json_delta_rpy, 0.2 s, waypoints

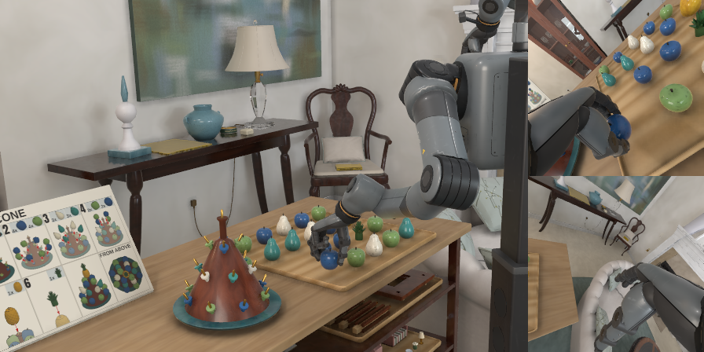R 545 -65 505, 0 0 -100, 100 0 0, 96, tips 17 -13 122, 29 106 123, 6 107 125, -18 107 121. L 208 418 67, -1 5 -100, -70 -71 -2, 43, tips 17 -15 124, 26 -75 125, 6 -75 124, -13 -40 60. Base. Camera -1316 632 645, 97 -3 -23, -4 -100 -4

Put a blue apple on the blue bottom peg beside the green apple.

{"right": {"position": {"x": -0.4, "y": 0.0, "z": 0.2}}, "left": {"position": {"x": -26.7, "y": 39.1, "z": 19.3}, "rotation": {"roll": 6.5, "pitch": 2.1, "yaw": 2.6}, "grip": 0.30, "thumb": {"thumb_x": 0.9, "thumb_y": -15.5, "thumb_z": -1.9}, "index": {"index_x": -0.9, "index_y": 8.2, "index_z": -1.2}, "middle": {"middle_x": 0.0, "middle_y": 8.3, "middle_z": -2.0}, "ring": {"ring_x": 0.0, "ring_y": -1.0, "ring_z": -2.4}}, "base": {"forward": -0.3, "left": 0.0, "turn_left": 0.0}}
